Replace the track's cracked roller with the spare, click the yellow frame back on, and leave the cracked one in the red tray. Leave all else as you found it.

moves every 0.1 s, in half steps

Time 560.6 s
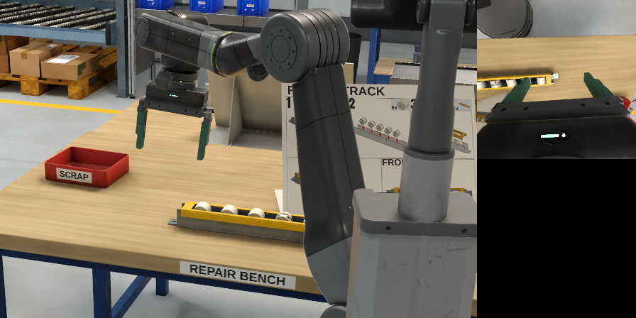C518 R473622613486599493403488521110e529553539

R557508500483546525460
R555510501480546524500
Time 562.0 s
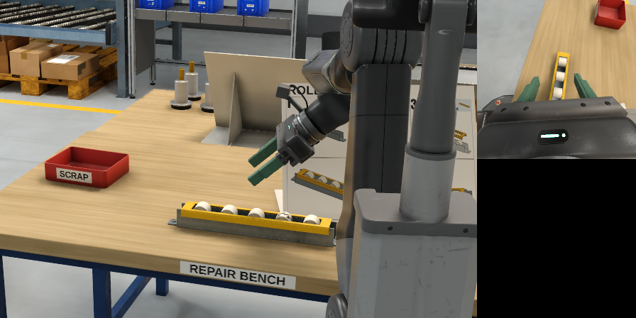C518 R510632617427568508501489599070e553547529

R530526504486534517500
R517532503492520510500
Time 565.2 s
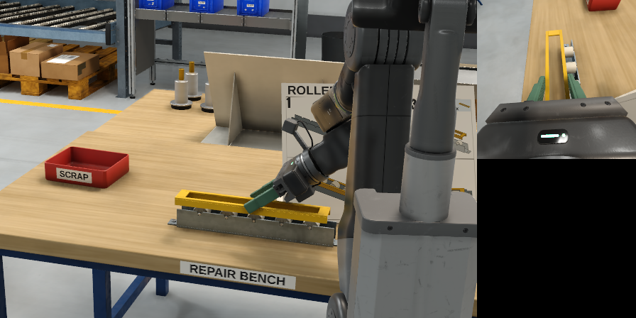C518 R510645607423561518523500597044e554547528

R483518418
R488542444
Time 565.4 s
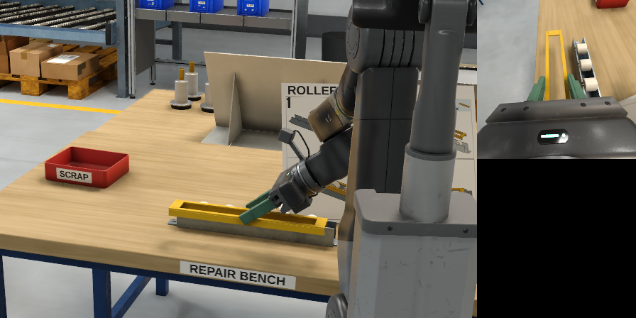C518 R508648598423561518523499597044e554546521

R493558470
R498558490
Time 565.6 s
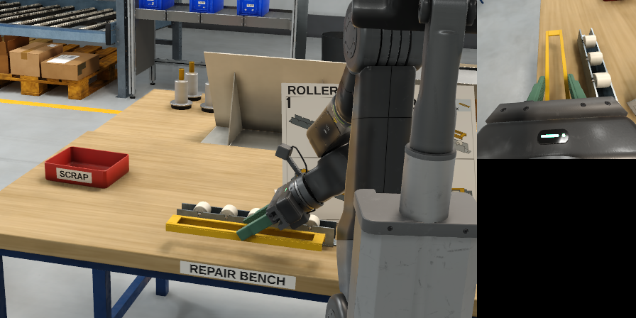C518 R507655596423561518522500597044e553546524

R501548497
R502534499
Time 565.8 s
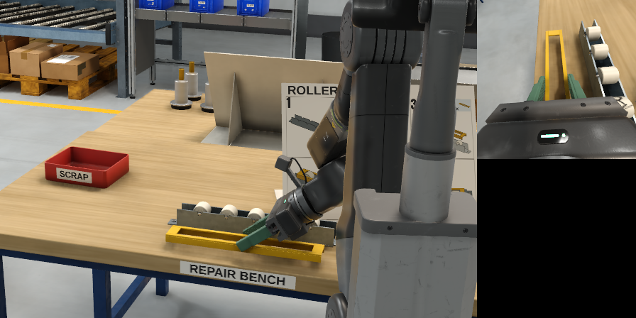C518 R507659596423561518522500597044e553547530

R500522500
R499512498
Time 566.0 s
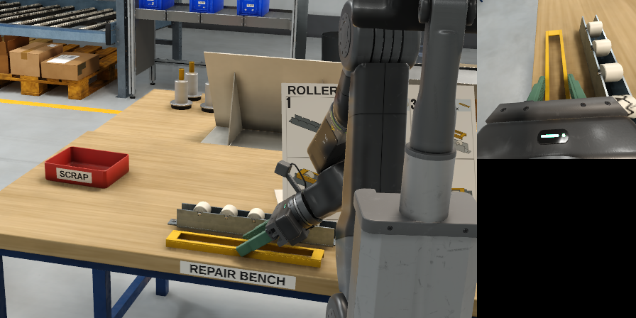C518 R507662596423561518522500597044e553548533

hold
hold
hold
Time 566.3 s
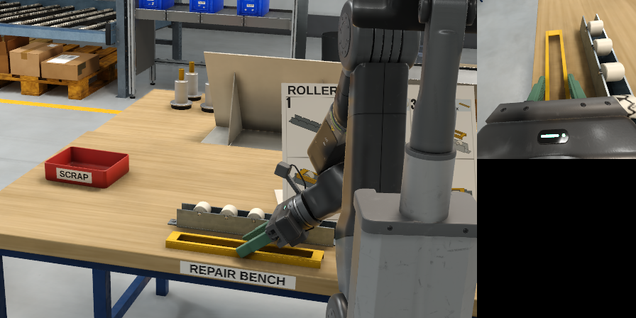C518 R507662596423561518522500598044e552548533

R500500500500500500518
hold
hold
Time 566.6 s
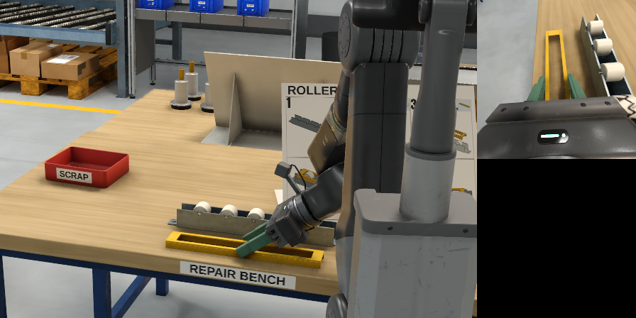C518 R507662596423561518522500597050e552548533

hold
hold
